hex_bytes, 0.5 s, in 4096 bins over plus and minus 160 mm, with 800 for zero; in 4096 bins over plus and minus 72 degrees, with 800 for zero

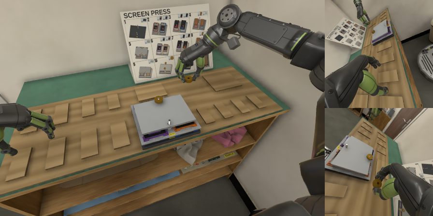R 101 354 500, 0 100 0, -100 0 -4, 24, tips 15 28 124, 24 67 125, 6 67 125, -10 42 56, -22 42 51. L -338 357 224, 0 100 0, -77 0 -64, 70, tips 15 -5 125, 24 -89 125, 6 -90 125, -10 -40 66, -22 -39 59. Base. Head -19 46. Camera 464, 0 72 69, 100 0 0

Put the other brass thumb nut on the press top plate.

CF3A728008078075ACE82800800800800800800800800800800800800800800800800800800800800800464800800800800800800800800800800800800800800800800800800800800
